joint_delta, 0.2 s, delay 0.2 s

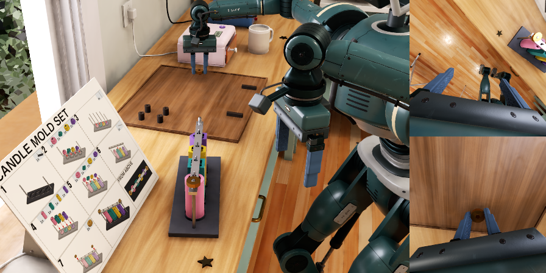R joints 96 94 -101 82 -90 84 -93, 336 -623 42, 1 0 -100, 99 -16 1, 29. L joints 147 59 -124 103 -61 101 -139, 394 320 282, 0 0 -100, 5 -100 0, 104. Torso joints 369. Base. Camera 732 1017 786, -21 -83 -51, -97 24 0

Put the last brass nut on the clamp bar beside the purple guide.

R514473543676495559720488 L465422477475519425869484 B500500500
